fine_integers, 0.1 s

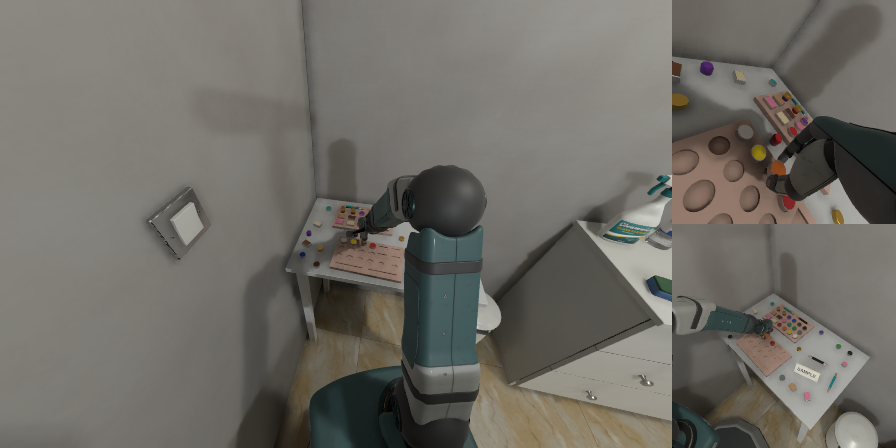R 601 -36 43, 0 0 -100, 100 -9 0, 11, tips 15 29 124, 15 64 125, 7 45 63. Base. Camera 22 160 687, 72 -11 -68, -15 -99 0
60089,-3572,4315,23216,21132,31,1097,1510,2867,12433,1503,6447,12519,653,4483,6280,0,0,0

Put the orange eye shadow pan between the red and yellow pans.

59824,-3833,4158,23294,21060,41,0,1535,3915,12117,1692,5502,12250,651,4495,6287,9,0,0
